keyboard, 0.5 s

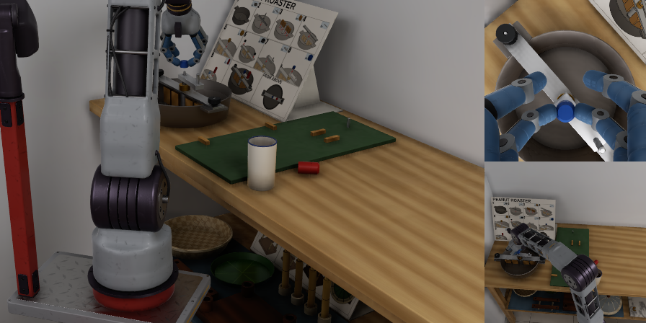R -134 508 1900, 5 90 43, 100 -1 -9, 35, tips 18 -25 146, 18 26 147, -18 16 145, -18 -16 144. Camera 656, 1 38 92, 100 -2 0

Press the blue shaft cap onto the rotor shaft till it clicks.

> f16 w1
